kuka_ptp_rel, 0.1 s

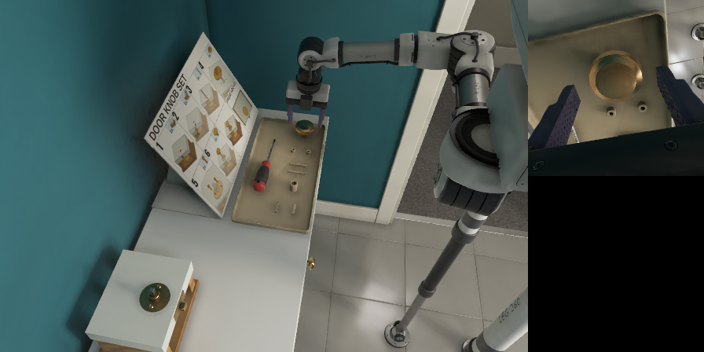R joints 100 93 -99 101 -89 80 90, 567 -391 67, 1 0 -100, -100 -1 -1, 75. Torso joints 655. Base. Camera 492 546 926, 13 -63 -76, -98 -19 -1

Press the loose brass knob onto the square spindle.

PTP_REL {A1 -0.21, A2 -0.19, A3 -0.37, A4 0.02, A5 -0.69, A6 -0.22, A7 0.32}
SET_torso({t1 -4.1})
